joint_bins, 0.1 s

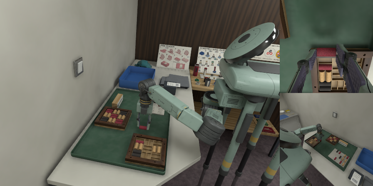R joints -81 105 72 115 68 99 52, 610 142 95, 0 -1 -100, -100 0 0, 43. Torso joints 546. Base. Camera 515 989 741, 13 -88 -46, -98 -18 6

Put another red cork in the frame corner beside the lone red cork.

125 127 129 125 130 129 135 84 128 128 128 128
